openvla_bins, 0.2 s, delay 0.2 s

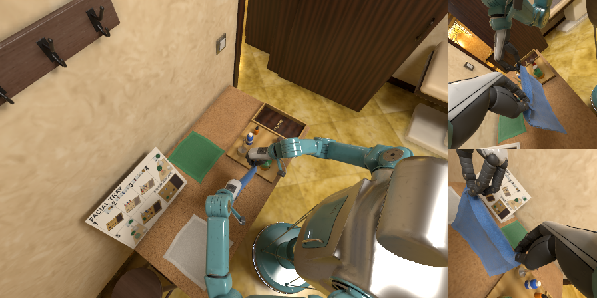R 134 64 996, -1 46 89, -93 -33 16, 0, tips 13 41 123, 22 54 125, 7 58 126. L 35 186 913, -1 46 89, -40 81 -43, 0, tips 14 -46 122, 21 -56 126, 2 -53 124. Base. Camera 1223, 1 -46 -89

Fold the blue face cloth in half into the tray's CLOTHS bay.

128 135 142 128 128 128 0 128 128 128 128 128 128 128 128 128 128 135 142 128 128 128 0 128 128 128 128 128 128 128 128 128 128 128 128
